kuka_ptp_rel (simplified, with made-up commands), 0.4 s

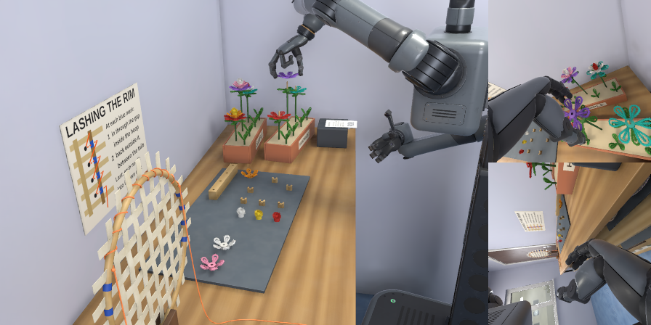R joints -43 15 -10 111 -75 83 -160, 217 -57 941, -34 83 44, 64 55 -53, 50, tips 17 13 124, 27 79 125, 6 80 125, -16 80 121. L joints 120 21 -98 63 -89 88 -83, 584 -99 1138, 0 0 -100, -83 -56 0, 75, tips 17 -1 124, 28 -91 125, 6 -93 125, -13 -41 58. Torso joints 682. Base. Camera -25 1328 1491, 45 -79 -41, -88 -47 -5

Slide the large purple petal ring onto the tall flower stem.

R: GRIP(50.3)
L: PTP_REL {A1 -0.26, A2 0.18, A3 -0.12, A4 0.74, A5 -0.27, A6 -0.55, A7 0.19}
L: GRIP(60.1)
